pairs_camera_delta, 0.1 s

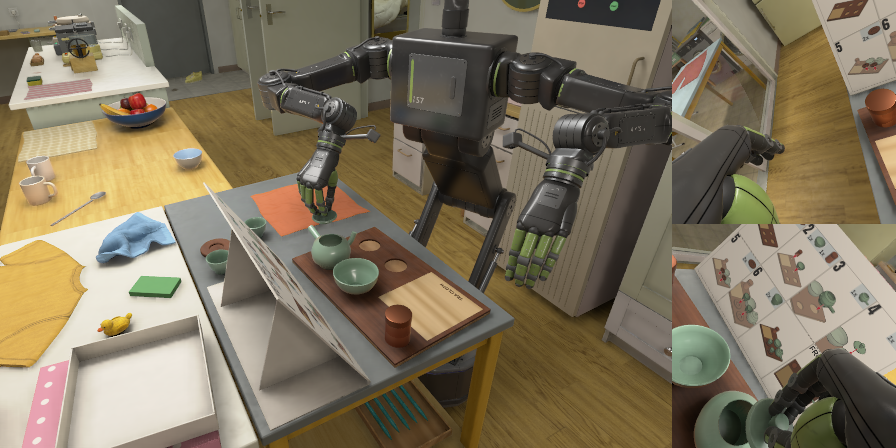R -29 -33 1065, 4 85 53, -55 46 -70, 8, tips 15 29 124, 22 52 125, 3 53 126, -12 47 122, -27 49 110. L 327 60 777, 3 85 53, 62 -43 66, 96, tips 15 12 123, 21 -104 125, 4 -106 126, -12 -107 122, -28 -104 102. Base. Camera 1444, -3 -85 -52

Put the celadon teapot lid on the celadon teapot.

R: position x=+15 y=+14 z=-7 rotation rx=-0.2 ry=+0.0 rz=-0.1 grip=-8 thumb thumb_x=+0 thumb_y=+16 thumb_z=-5 index index_x=-1 index_y=-7 index_z=-3 middle middle_x=+1 middle_y=-8 middle_z=-4 ring ring_x=+0 ring_y=+0 ring_z=+0 little little_x=+0 little_y=+0 little_z=+0 | L: position x=+0 y=+0 z=+0 rotation rx=-0.1 ry=+0.0 rz=+0.0 thumb thumb_x=+0 thumb_y=+0 thumb_z=+0 index index_x=+0 index_y=-2 index_z=+0 middle middle_x=+0 middle_y=+0 middle_z=+0 ring ring_x=+0 ring_y=+1 ring_z=+0 little little_x=+0 little_y=+1 little_z=+0 | base forward=+0 left=+0 turn_left=+0.0
